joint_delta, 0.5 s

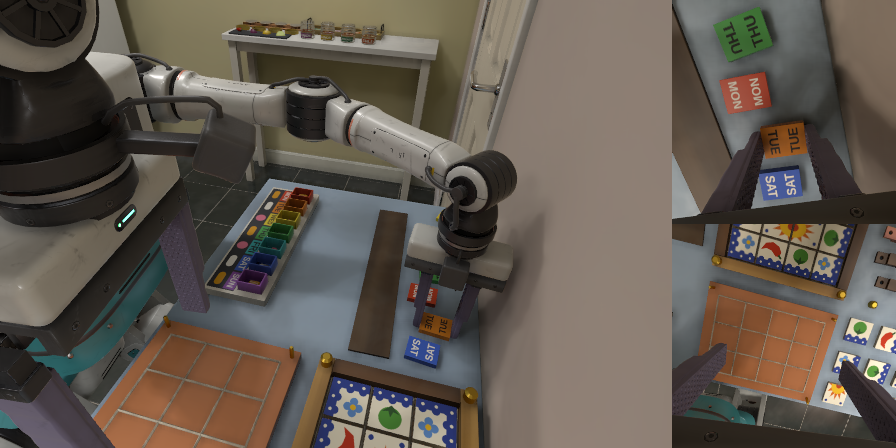R joints 122 52 -83 119 -55 108 -107, 318 -209 224, 0 0 -100, 0 -100 0, 128. L joints 89 2 -86 46 -93 92 -59, 591 42 14, 0 0 -100, 98 -21 0, 47. Torso joints 243. Base. Camera 474 -357 504, -9 78 -62, 99 14 3

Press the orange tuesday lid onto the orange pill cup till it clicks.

L535539516569519541531492 B500500500
